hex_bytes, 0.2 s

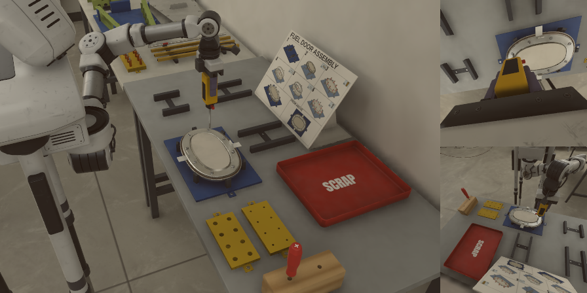R -28 715 1217, 0 100 0, 43 0 -90, 42. Base. Camera 1788, 1 62 79, 100 -1 0

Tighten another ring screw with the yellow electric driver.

88A9478088077E881BB59800800800
